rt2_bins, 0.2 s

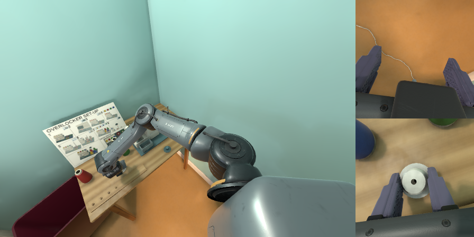R 565 -393 38, 30 -40 -87, -80 -60 0, 38. L 463 -7 9, 0 0 -100, 0 -100 0, 94. Base. Head -86 44. Camera 166 -82 803, 5 -72 -69, -100 -7 0

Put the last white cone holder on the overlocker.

0 128 128 128 128 128 128 255 128 128 128 128 128 128 0 128 128 128 128 128
